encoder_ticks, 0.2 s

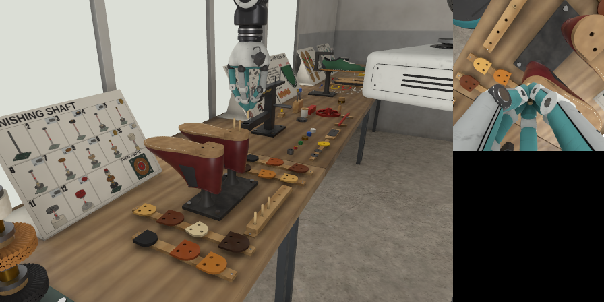R joints -25 24 120 0 36 21, 467 194 274, 0 0 -100, 100 6 0, 3, tips 0 -9 147, 9 -3 151, 6 9 148, -5 7 149, -8 -2 149. Torso joints 836. Camera -109 771 464, 70 -61 -37, -66 -75 -1
1760,2320,3413,2050,2455,2292,3,0,-9,147,9,-3,151,6,9,148,-5,7,149,-8,-2,149,836

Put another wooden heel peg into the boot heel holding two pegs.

1785,2390,3314,2048,2484,2269,0,0,-4,145,0,-1,146,3,5,145,-1,1,145,-2,-1,146,836
